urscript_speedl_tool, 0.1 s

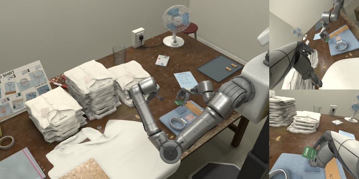R 318 1271 1345, -41 89 -20, -39 3 92, 28, tips 13 18 134, 16 78 135, 7 47 78, -11 44 69. L 95 1031 1109, -19 97 14, -48 3 -88, 104, tips 9 10 133, 25 -112 135, 6 -113 135, -11 -113 131. Base. Camera 1373, 0 65 76, 100 0 0

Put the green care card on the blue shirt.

speedl(in_tool([0.102, -0.051, 0.121, 0.12, 0.04, -0.26]), a=5) # right
rq_move(192) # right
set_thumb([0.000, 0.000, 0.000]) # right
set_index([0.000, 0.000, 0.000]) # right
set_middle([0.000, 0.000, 0.000]) # right
set_ring([0.000, 0.000, 0.000]) # right
speedl(in_tool([0.000, 0.000, 0.000, 0.00, 0.00, 0.00]), a=5) # left
rq_move(0) # left
set_thumb([0.000, 0.000, 0.000]) # left
set_index([0.000, 0.000, 0.000]) # left
set_middle([0.000, 0.000, 0.000]) # left
set_ring([0.000, 0.000, 0.000]) # left
set_base([0.000, 0.000, 0.00])
